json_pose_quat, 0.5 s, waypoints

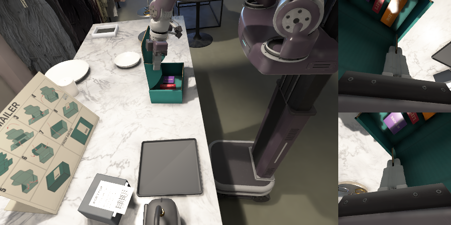R 490 -107 190, 19 -9 -98, 44 90 0, 2. L 491 54 190, 19 9 -98, -42 91 0, 2. Base. Camera 325 761 663, 13 -68 -73, -99 -10 -8
{"right": {"position": [0.490, -0.107, 0.190], "rotation": [0.103, 0.226, 0.968, -0.022], "gripper": 0.002}, "left": {"position": [0.491, 0.054, 0.190], "rotation": [0.103, -0.213, 0.971, 0.023], "gripper": 0.002}, "base": [0.000, 0.000, 0.000]}

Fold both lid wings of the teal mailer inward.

{"right": {"position": [0.489, -0.112, 0.190], "rotation": [0.105, 0.174, 0.979, -0.019], "gripper": 0.020}, "left": {"position": [0.490, 0.059, 0.191], "rotation": [0.103, -0.166, 0.980, 0.023], "gripper": 0.020}}
